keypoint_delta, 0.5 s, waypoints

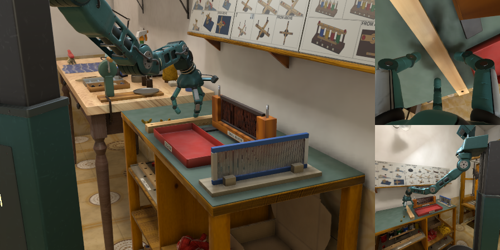R 0 425 1581, 0 100 0, -63 0 -78, 77, tips 0 -47 152, 41 23 152, -41 23 152. Base. Camera 481, -1 29 96, 100 3 0

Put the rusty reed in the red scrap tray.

R500416499503500504497500497t500499500i501500500m500500500 B500500500
